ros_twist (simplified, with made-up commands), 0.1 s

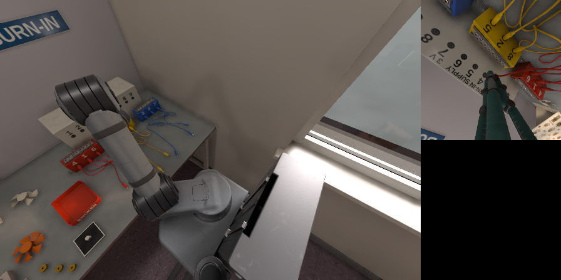R 718 8 155, 82 0 -58, -58 0 -82, 14. Base. Camera -18 110 727, 33 -47 -82, -82 -58 0

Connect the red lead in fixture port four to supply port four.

twist: {linear: {x: 0.011, y: 0.001, z: 0.000}, angular: {x: 0.00, y: 0.00, z: 0.00}}
gripper: {position: 0.000}
cmd_vel: {linear: {x: 0.000, y: 0.000}, angular: {z: 0.00}}
